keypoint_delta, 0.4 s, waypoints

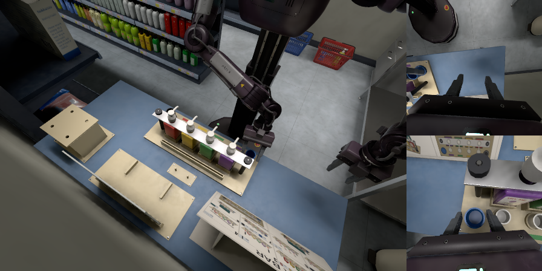R 225 672 335, -17 87 -47, -94 0 34, 56. L 461 535 209, 0 100 0, 73 0 -68, 51. Base. Camera 719, 4 84 54, 100 -4 0

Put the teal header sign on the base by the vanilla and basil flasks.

R500342500499500501499500501 L500500500 B500500500
